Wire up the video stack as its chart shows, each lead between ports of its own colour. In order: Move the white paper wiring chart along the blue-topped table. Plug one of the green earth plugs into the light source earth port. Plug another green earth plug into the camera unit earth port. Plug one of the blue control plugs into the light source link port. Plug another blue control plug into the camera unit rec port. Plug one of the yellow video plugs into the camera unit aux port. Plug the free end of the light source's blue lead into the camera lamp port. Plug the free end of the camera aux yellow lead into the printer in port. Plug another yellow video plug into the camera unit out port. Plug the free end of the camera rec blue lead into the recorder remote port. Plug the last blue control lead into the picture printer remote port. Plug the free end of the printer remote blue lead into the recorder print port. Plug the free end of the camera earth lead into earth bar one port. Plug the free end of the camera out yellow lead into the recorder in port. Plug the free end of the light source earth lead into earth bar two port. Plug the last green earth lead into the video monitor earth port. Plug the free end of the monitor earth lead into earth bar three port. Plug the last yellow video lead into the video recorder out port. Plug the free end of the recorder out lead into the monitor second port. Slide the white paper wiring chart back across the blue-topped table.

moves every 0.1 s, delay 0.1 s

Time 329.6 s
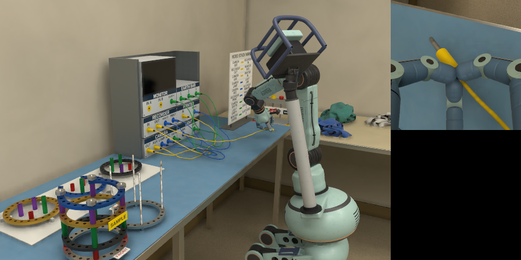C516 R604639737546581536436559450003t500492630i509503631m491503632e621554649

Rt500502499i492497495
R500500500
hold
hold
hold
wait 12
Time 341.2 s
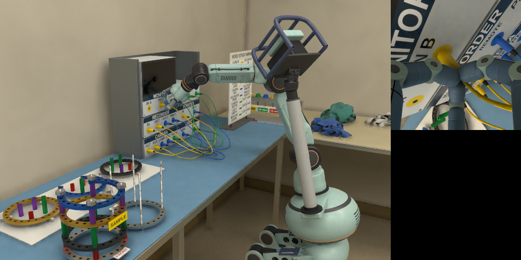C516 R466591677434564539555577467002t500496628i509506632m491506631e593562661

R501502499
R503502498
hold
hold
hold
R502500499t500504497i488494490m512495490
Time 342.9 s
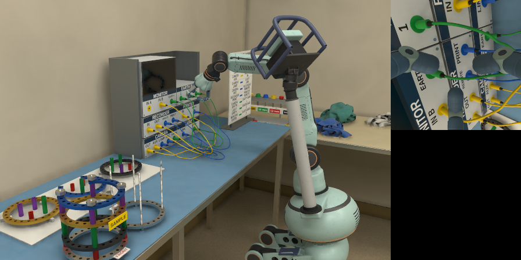C516 R502584698454572551502558419038t500473633i523513632m476513632e616555664

R544499534489535509500
R545498535490536509500
R544499534492536509500
R542499533494537509500
R540499532495537509500
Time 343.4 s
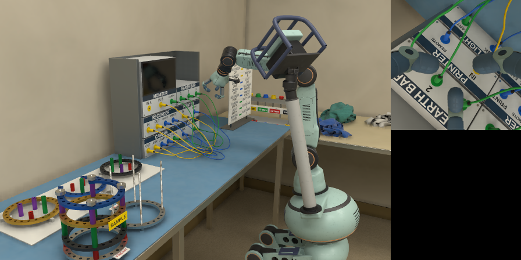C516 R528583718476578558440536428038t500473633i523513632m476513632e624554660

R539499532496536509500
R540499532498537508500
R539499531499537508500
R537499531500537509500
R537499531501537508500
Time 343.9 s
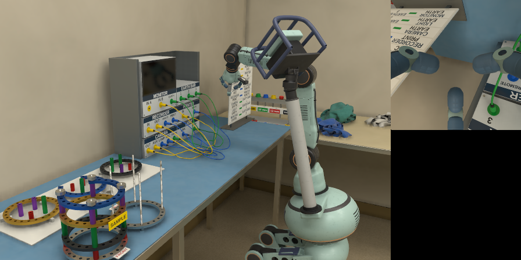C516 R550583735504580559403517483038t500473633i523513632m476513632e622554657

R536499529502535507500
R534499527504533507500
R527499522504526505500
R518500515502518503500
R509500508501510502500
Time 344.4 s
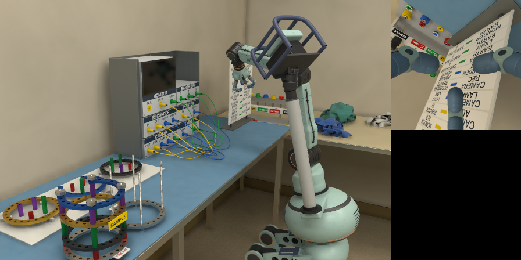C516 R570582749527581552410502543038t500473633i523513632m476513632e614555660

hold
hold
hold
hold
R500498500
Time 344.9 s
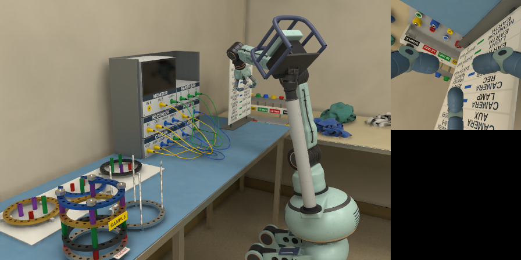C516 R572582751530581551414500551038t500473633i523513632m476513632e612556661

R500494500e501494500
R501490500e501489500
R501485500e502485500
R500482500e502482501
R500478500e502479501
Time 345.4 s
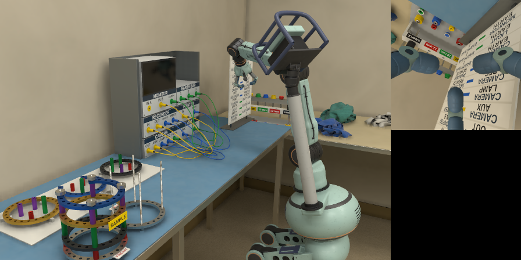C516 R572576751530581551414500551038t500473633i523513632m476513632e613552661

R501474499e502478502
R500474500e501478502
R500477500e501478502
R500480500e502478501
R500480500e502479501
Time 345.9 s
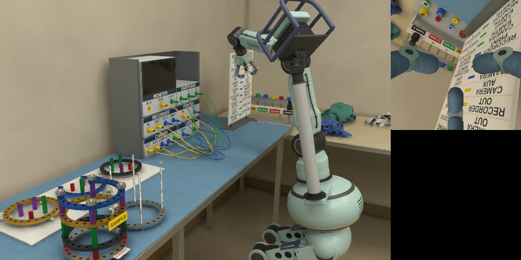C516 R573563751530581550414500551038t500473633i523513632m476513632e614540662

R499479501e501479501
R499481501e501479501
R500481500e502479500
R500480500e501479500
R499480500e501480501
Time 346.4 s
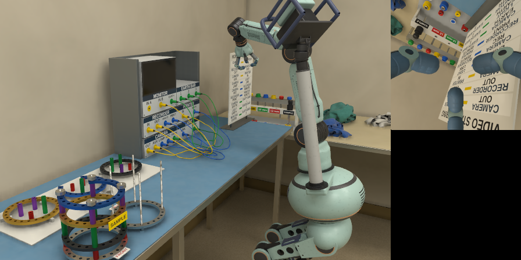C516 R573552751530581551414500551038t500473633i523513632m476513632e614528663

R499479500e500480501
R499480500e500480500
R500480500e500480500
R500481501e500481500
R500479501e500481501
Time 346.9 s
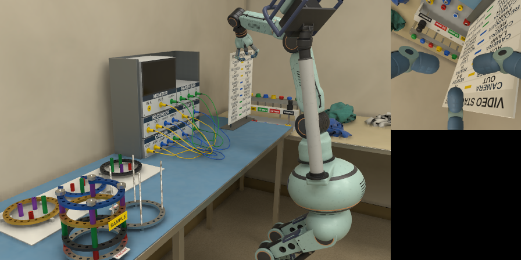C516 R572540751530581551414500551038t500473633i523513632m476513632e614517663

R499480500e500480500
R499479500e500479500
R499478500e500478500
R500477500e500477500
R500478500e501477499
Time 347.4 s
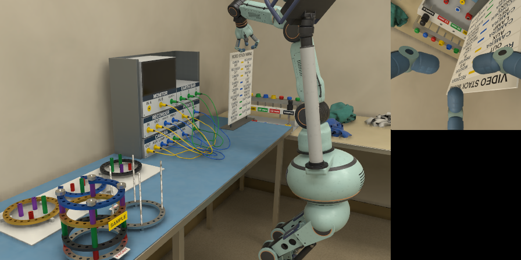C516 R572528751530581551414500551038t500473633i523513632m476513632e614505664

R500478500e501476499
R500479500e501476499
R500479500e502475499
R500480501e502475499
R499482501e502475499
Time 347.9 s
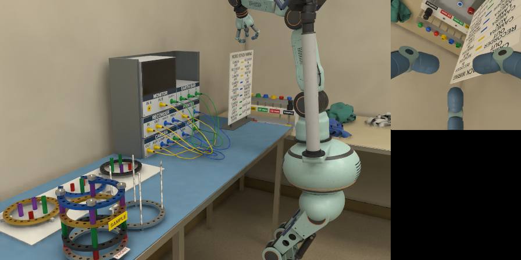C516 R572516751530581551414500551038t500473633i523513632m476513632e614492663

R499486500e503475498
R500490500e503481498
R500495500e501490499
hold
hold
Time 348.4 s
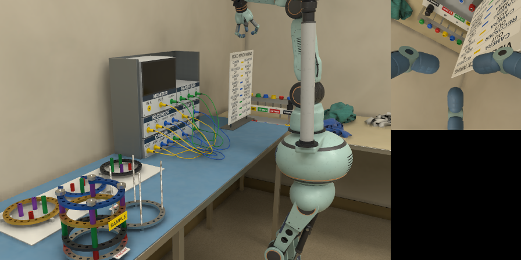C516 R571511752530581550414500551038t500473633i523513632m476513632e615481663

hold
hold
hold
R500502515499501499500
R501505531498502499500
